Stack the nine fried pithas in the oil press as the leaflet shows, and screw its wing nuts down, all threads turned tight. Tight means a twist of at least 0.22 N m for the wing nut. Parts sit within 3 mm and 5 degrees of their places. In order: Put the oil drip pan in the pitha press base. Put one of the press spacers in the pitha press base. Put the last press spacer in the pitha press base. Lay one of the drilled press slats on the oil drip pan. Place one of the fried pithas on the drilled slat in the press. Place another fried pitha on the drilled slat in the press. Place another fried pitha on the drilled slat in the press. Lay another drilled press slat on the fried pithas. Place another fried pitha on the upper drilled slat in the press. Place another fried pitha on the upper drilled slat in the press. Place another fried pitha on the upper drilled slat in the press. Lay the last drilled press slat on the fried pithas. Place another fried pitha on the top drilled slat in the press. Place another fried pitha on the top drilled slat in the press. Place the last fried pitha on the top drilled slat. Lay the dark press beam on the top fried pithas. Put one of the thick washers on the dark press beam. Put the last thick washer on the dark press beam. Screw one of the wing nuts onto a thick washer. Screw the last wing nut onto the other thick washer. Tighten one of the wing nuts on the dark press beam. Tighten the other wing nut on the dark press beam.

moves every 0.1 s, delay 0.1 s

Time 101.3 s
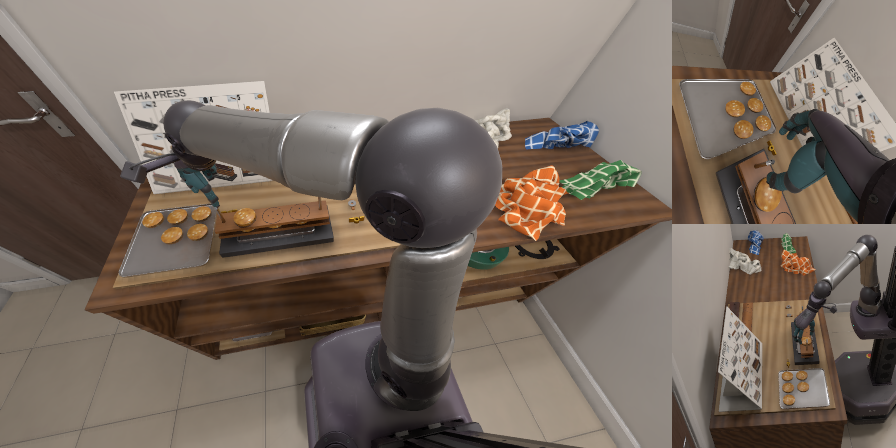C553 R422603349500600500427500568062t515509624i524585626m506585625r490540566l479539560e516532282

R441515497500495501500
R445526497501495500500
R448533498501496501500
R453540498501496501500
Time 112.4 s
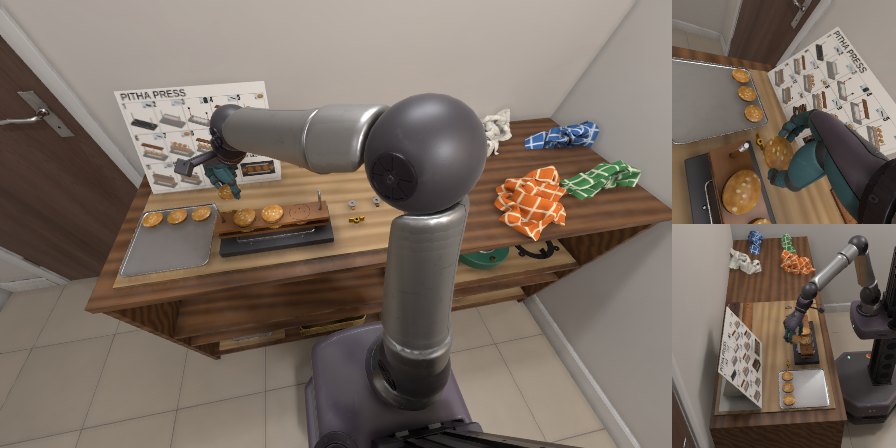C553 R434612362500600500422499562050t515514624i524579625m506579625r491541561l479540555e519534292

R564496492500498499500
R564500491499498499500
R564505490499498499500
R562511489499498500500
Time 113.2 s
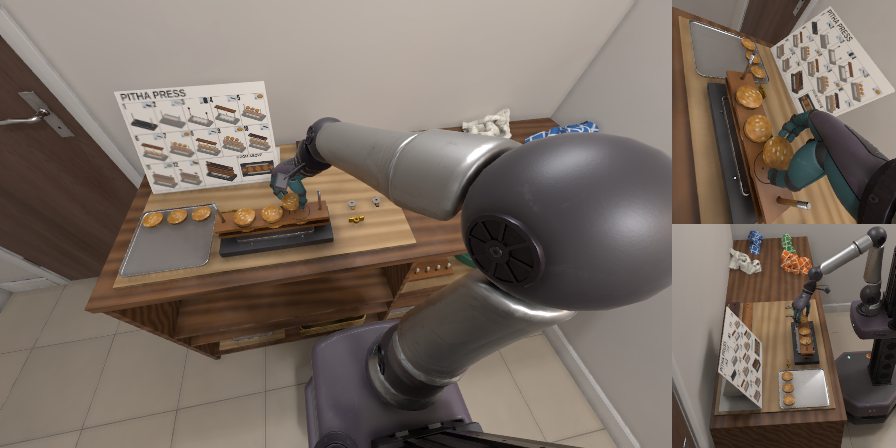C553 R473616356500600500419500559050t515514624i524579625m506579625r491541561l479540555e532529270

R507509499
R503502499500500499500
hold
hold
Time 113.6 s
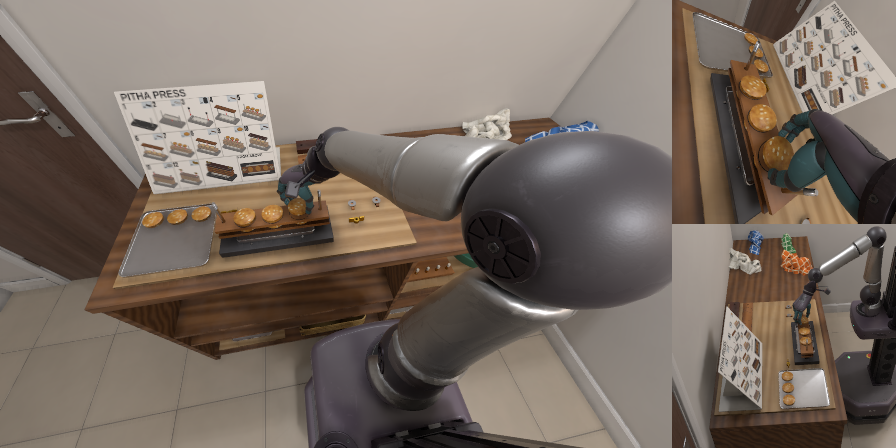C553 R476620356500600500419500558050t515514624i524579625m506579625r491541561l479540555e533529270

hold
R501505500
R501510500
R501511500
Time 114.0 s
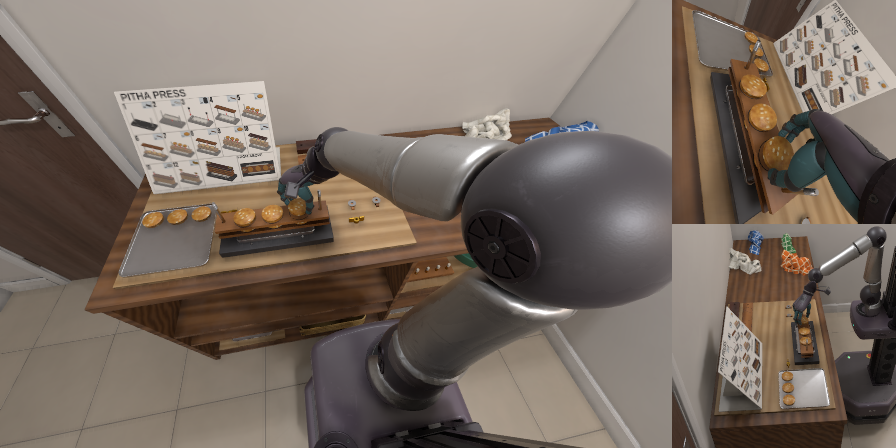C553 R476621356501600500419501558050t515514624i524579625m506579625r491541561l479540555e533529270

R501507500
hold
Rt499503500
R501500499t500501500i500499500m500499500
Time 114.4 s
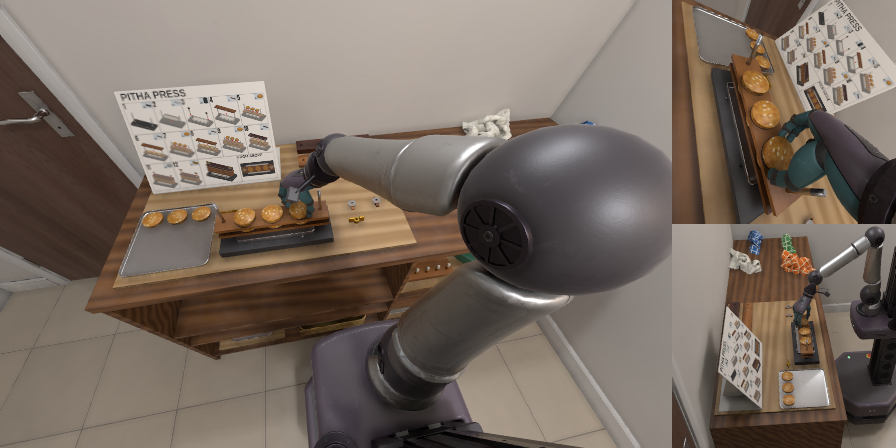C553 R476623356501600500419501558050t515513624i524579625m506579625r491541561l479540555e533529272

R501501499t500499500i500501500m500501500
Rt500497500i500504500m500504500
Rt500495500i500506500m500505500
Ri500504500m500504500
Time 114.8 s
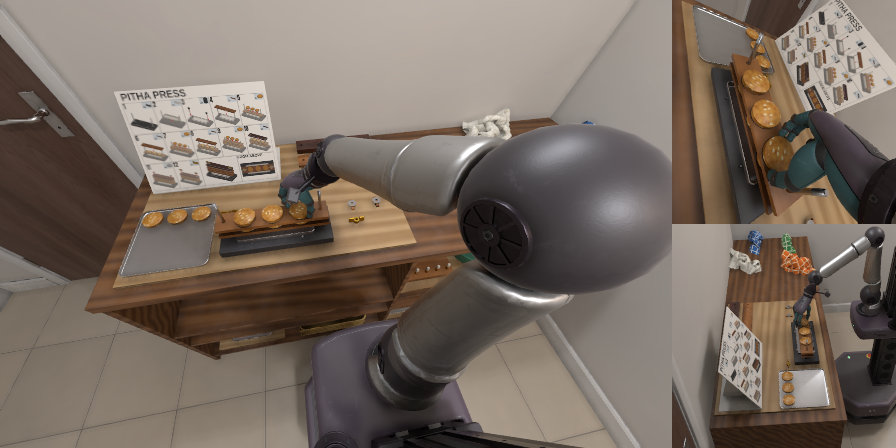C553 R476624356501600500419501558057t515510624i524583625m506582625r491541561l479540555e533529272

Ri500502500m500503500r500500502l500500502
Rr500499503l500499502
R500497500l500499503
R499488503r500500502l500500502
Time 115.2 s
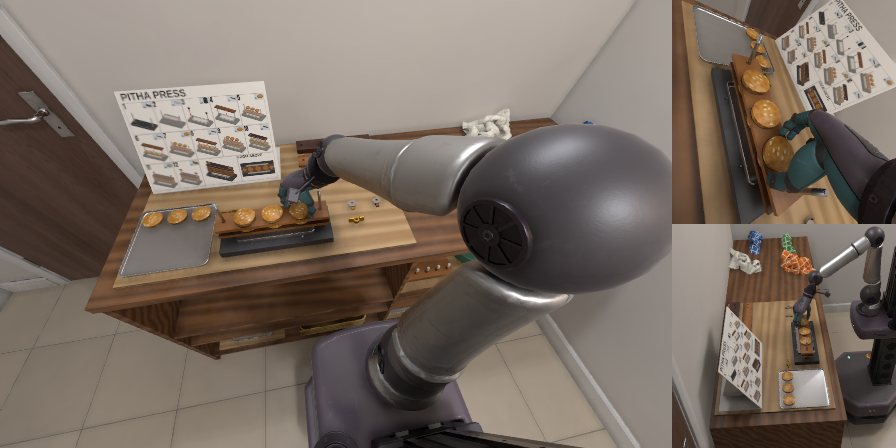C553 R476624356501600500419501558062t515508624i524585625m506585625r491540563l479539557e533529272

R497478509500502501500t500498500i500503500m500503500r500500502l500500502
R493474524500505501500
R491478540500508500500t500499500
R493486554500512500500r499500501
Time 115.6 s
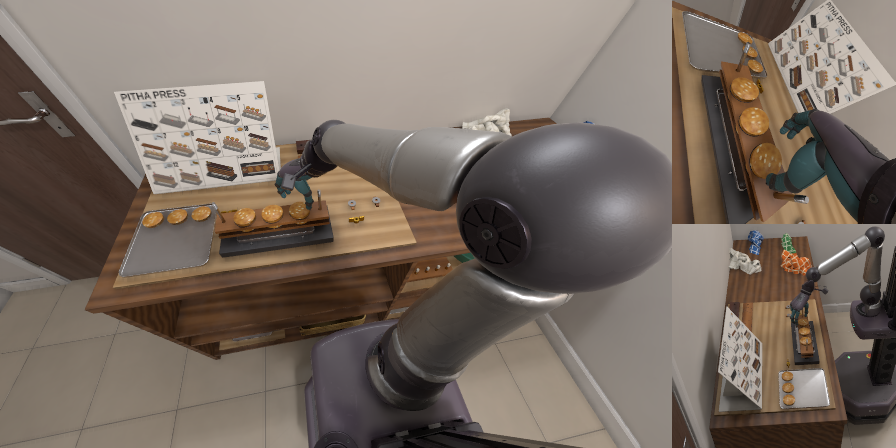C553 R474617361500600500421500561066t515506624i524587625m506587625r491540565l478539559e532529273

R499493560501514500500
R507501562501516501500
R514507561501517501500
R520512559501517500500
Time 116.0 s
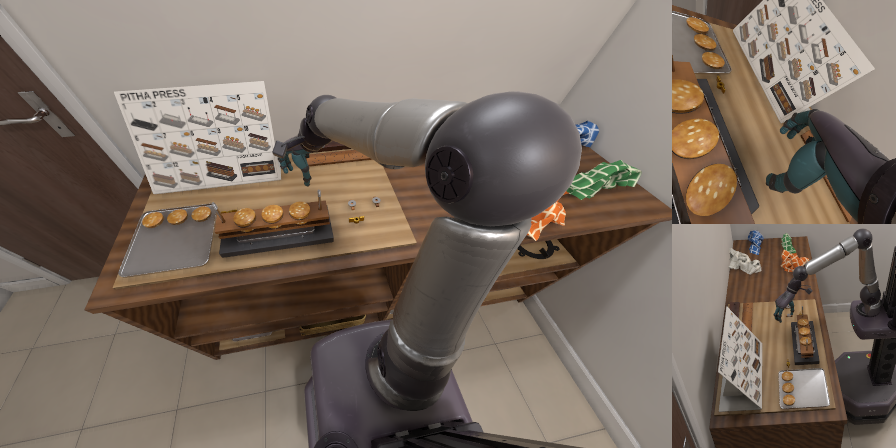C553 R474615381500600500432500573066t515506624i524587625m506588625r490540566l478539560e531532287

R524516557501517500500
R527519554501517500500
R529521553501517500500
R531522552501516500500
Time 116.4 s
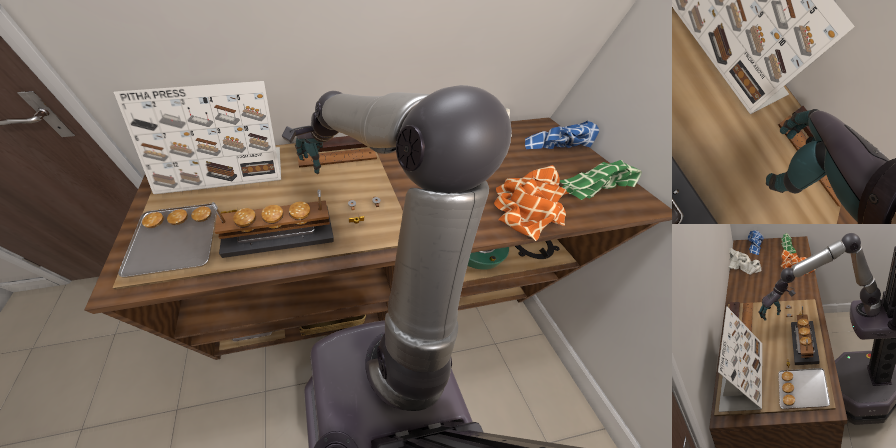C553 R482621401500600500448500586066t515506624i524587625m506588625r490540566l478539560e528536300

R531524551501516500500
R531525550501516500500
R531525550501516500500
R530524549501515500500
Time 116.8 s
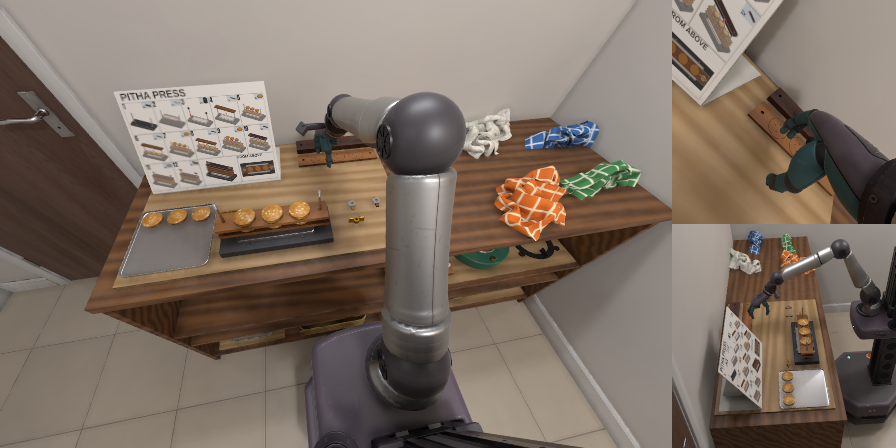C553 R493630419500600500466500594066t515506624i524587625m506588625r490540566l478539560e526543313

R528523548501514500500
R522520542501511500500
R516515533501509500500
R509508520
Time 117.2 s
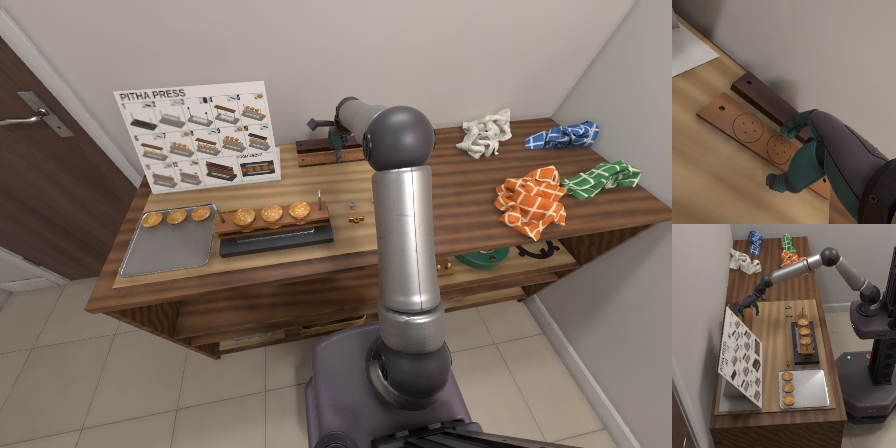C553 R502638436500600501482499598066t515506624i524587625m506588625r490540566l478539560e523556327

hold
hold
R501499499
hold
R501500499
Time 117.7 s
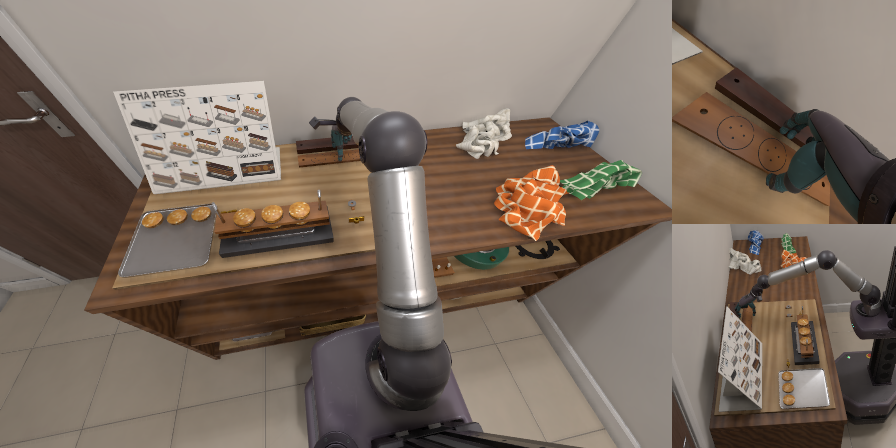C553 R503639439500600501484499599066t515506624i524587625m506588625r490540566l478539560e522557329

R501503497498500500500
R502507496496500500500
R502508496496500500500
R501507498
R501504498499500500500
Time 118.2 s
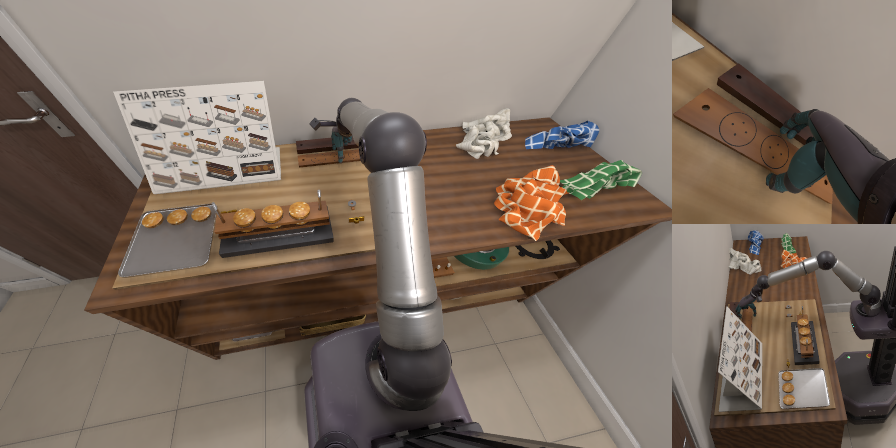C553 R503641438500600498484502599066t515506624i524587625m506588625r490540566l478539560e522558329

R501501497
R501500495
R502499492
R502499490
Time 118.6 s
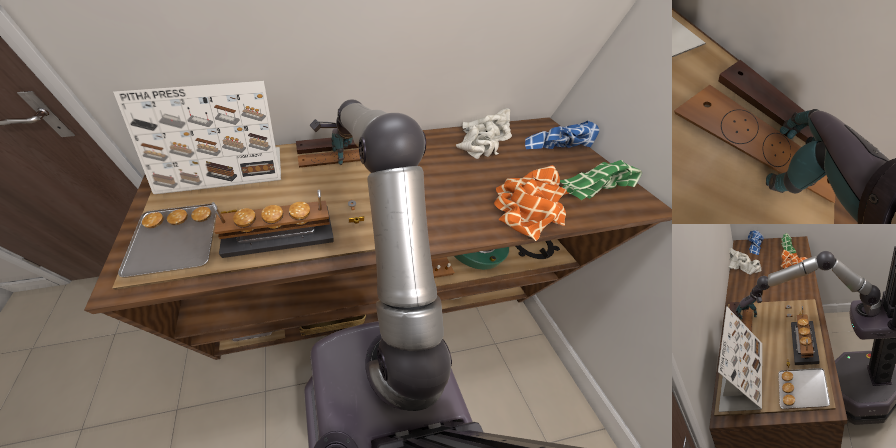C553 R504642437500600497484503599067t515506624i524588625m506588625r490540566l478539560e522558329

R502499489m500499500
Ri500499501
Ri499498501m500498501
R501498500
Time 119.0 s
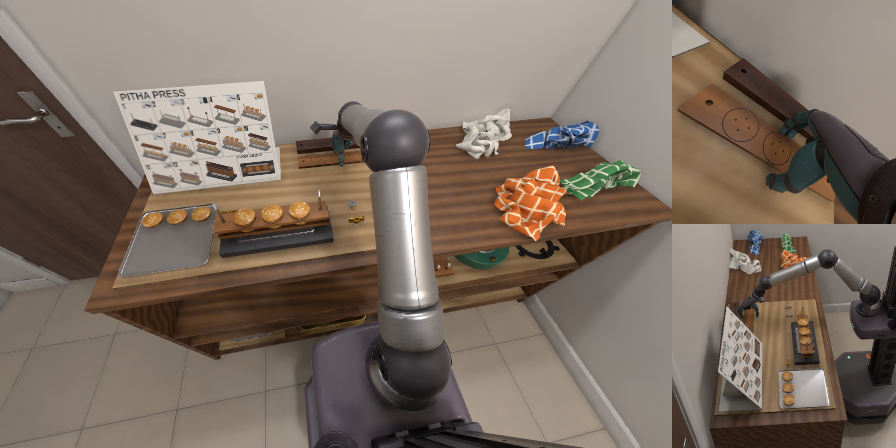C553 R504642434500600497484503599067t515506624i524589626m506589625r490540566l478539560e523556327

R500496502
R500493504502500500500m500498500
R499492504504500501500m500499500
R500493503505500501500i501500499m500501499
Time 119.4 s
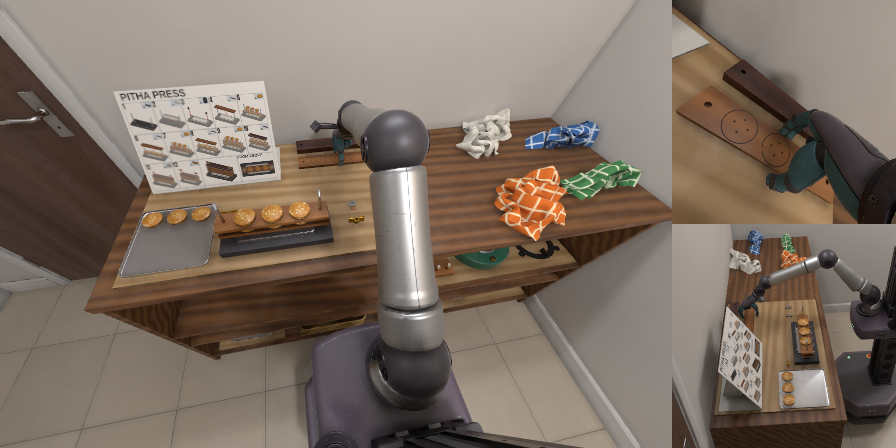C553 R504641435500600497484503599065t515506624i523587626m506587626r490540566l478539560e522556327

R500496501i501501499
hold
hold
hold
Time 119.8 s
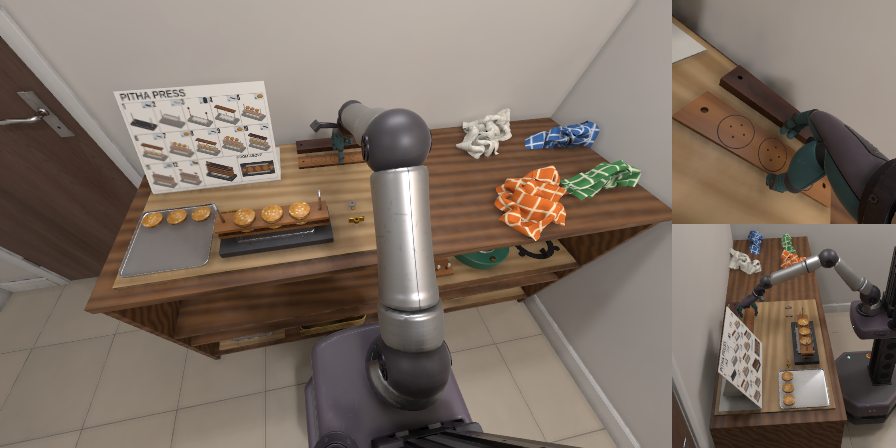C553 R504639436499600502484498599066t515506624i524588625m506587625r490540566l478539560e523555327

R500507499500501500500
R500514499500502500500
R500516498
R501510499
hold
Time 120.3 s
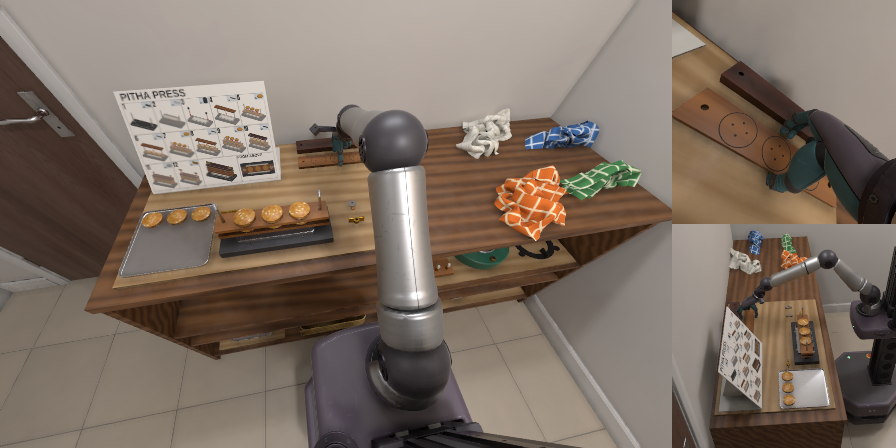C553 R503643436500600501485499599066t515506624i524588625m506588625r490540566l478539560e522557328

Rt500505500i500494500m500495500
R501501499
Ri500494500m500495500
Rt500505500i499500500m500495500
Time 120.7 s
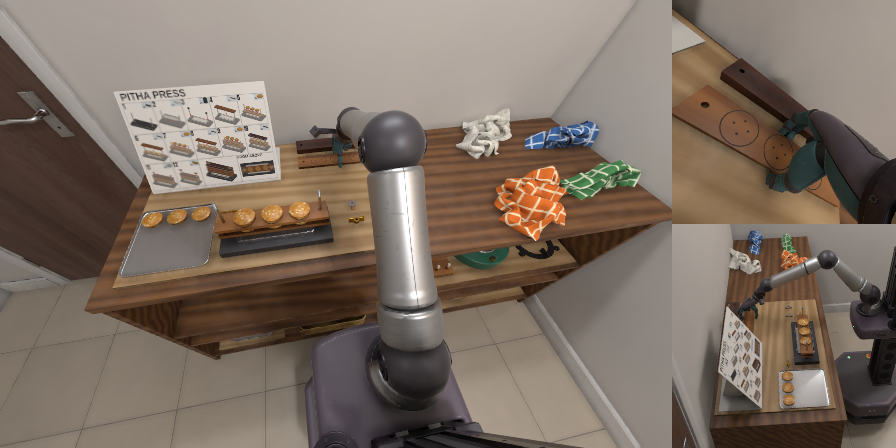C553 R503644436500600501486499599062t515507624i524584625m506584625r490540566l478539560e522557328

Ri500501500m500495500
Rt500505500m500500501
Ri500497500m500499500
Rt501514500i499493500m500495499r500500498l501500498
R501500499t501522498i499489500m500491498r500500497
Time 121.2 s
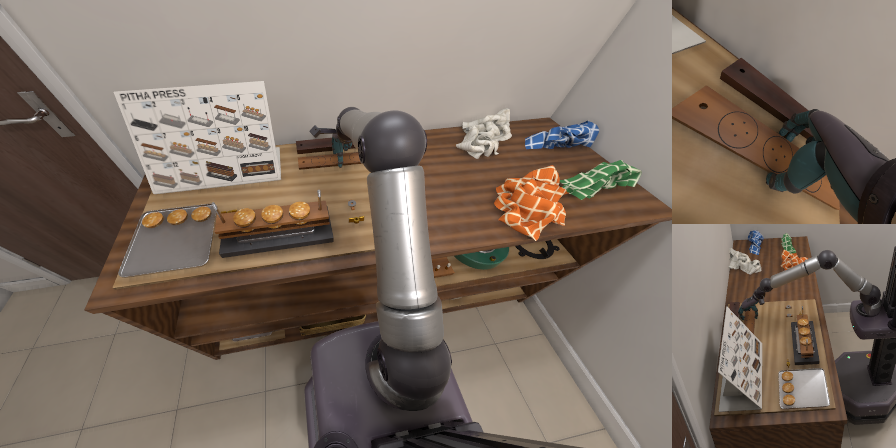C553 R503644436500600501486499599059t515508624i524583625m506581625r490540566l478539560e522557328

R501492494t501524497i499491499m500490497l501500497
R502482486t501525497i499490499m499489498r500500497
R500472470i499489499r500500497l501500497
R498467455t501523497m500488498
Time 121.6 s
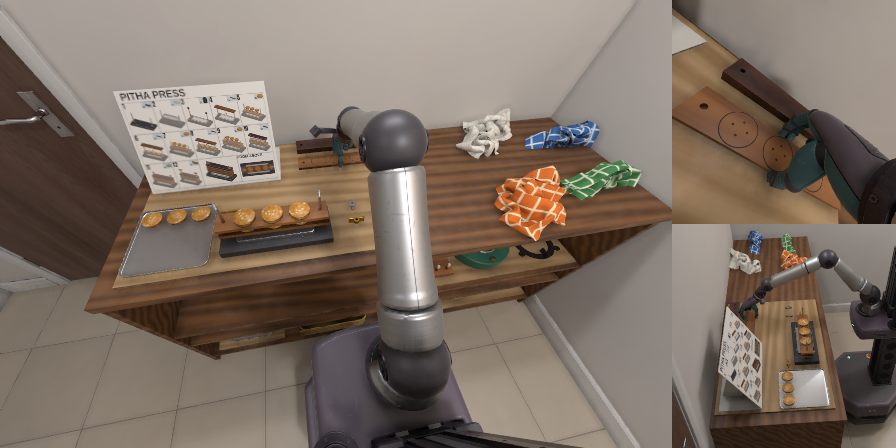C553 R504642434500600501486499599055t515510624i523580625m506580625r490540563l479539557e522555326

R491467446r500500497l500500498
R486467444m500488497l500500498
R479468445
R475468446r500501498l500501498
